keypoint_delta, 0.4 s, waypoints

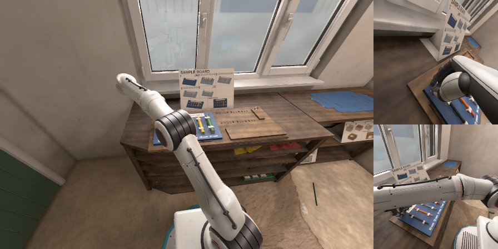R -192 518 672, 1 100 1, 85 -1 53, 0, tips 22 59 176, 30 84 178, 6 76 175, -14 57 94, -31 56 84. Base. Head -7 42. Camera 577, 0 67 74, 100 0 0

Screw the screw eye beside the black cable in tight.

R500499500493500494508500504t501493499i500500500m500505500r500500500l500500500 B500500500 E500500
